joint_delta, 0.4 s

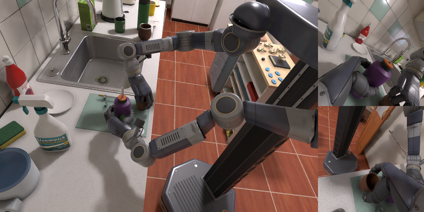R joints 79 60 -86 80 95 -98 -104, 365 -348 48, 0 0 -100, -28 96 0, 63, tips 15 8 124, 23 88 126, 6 85 125, -10 40 66, -22 39 59. L joints -51 66 113 35 -3 -67 -39, 485 -288 93, -49 -84 -24, -86 51 1, 58, tips 15 -10 124, 24 -83 125, 7 -83 125, -10 -43 56, -22 -42 51. Torso joints 699. Base. Camera 661 214 720, -39 -56 -73, -89 43 14

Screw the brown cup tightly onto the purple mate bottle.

R500500500500500500500492t500502500i500490500m500498500r500500500l500500500 L500500500500500500499485t501469494i498516498m500517496r500500500l501500500
